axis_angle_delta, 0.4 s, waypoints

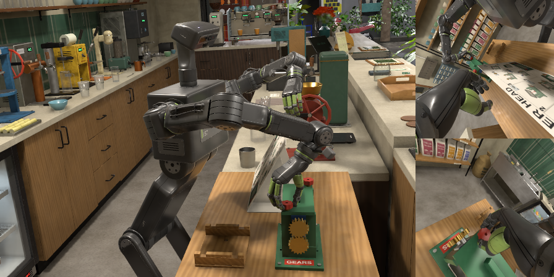R 450 -208 186, 0 -2 -100, -75 -66 1, 27, tips 14 26 124, 21 67 125, 4 70 126, -12 61 121, -27 63 109. L 302 312 321, 22 -5 -97, 3 100 -5, 25, tips 15 -27 124, 21 -67 126, 3 -67 125, -13 -67 121, -27 -69 109. Base. Camera 861 -1384 767, -47 84 -28, 88 47 -7

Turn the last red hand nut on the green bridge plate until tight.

right position: 0.0 0.1 0.0; rotation: 0.60 -0.38 -0.70 0.2; gripper: 4.6; thumb: 0.1 -1.3 0.0; index: 0.1 1.2 0.0; middle: 0.0 1.2 0.0; ring: 0.0 1.2 0.0; little: -0.1 1.6 0.0
left position: 0.0 0.0 0.0; rotation: -0.44 -0.90 -0.01 0.1; gripper: 2.5; thumb: 0.0 0.0 0.0; index: 0.0 0.0 0.0; middle: 0.0 0.0 0.0; ring: 0.0 -0.1 0.0; little: 0.0 0.0 0.0
base: 0.0 0.0 0.0
